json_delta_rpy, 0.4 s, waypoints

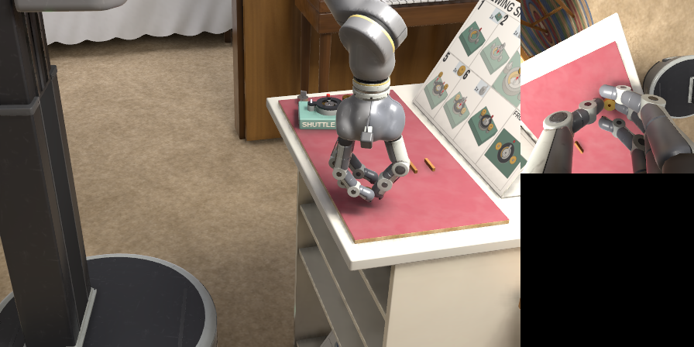R 596 -344 52, 4 -1 -100, -96 27 -5, 17, tips 0 -17 176, 30 -4 167, 0 23 177, -30 -4 167. Base. Camera 386 -1414 717, 2 86 -51, 100 -2 -1

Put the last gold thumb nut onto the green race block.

{"arm": {"position": {"x": -7.9, "y": 34.8, "z": 30.3}, "rotation": {"roll": -7.2, "pitch": -5.0, "yaw": 17.1}, "grip": 0.02, "thumb": {"thumb_x": 0.0, "thumb_y": 7.6, "thumb_z": -2.6}, "index": {"index_x": 0.0, "index_y": 0.4, "index_z": 0.8}, "middle": {"middle_x": 0.0, "middle_y": -10.2, "middle_z": -3.1}, "ring": {"ring_x": 0.0, "ring_y": 0.7, "ring_z": 0.1}}, "base": {"forward": -0.2, "left": 0.0, "turn_left": 0.0}}
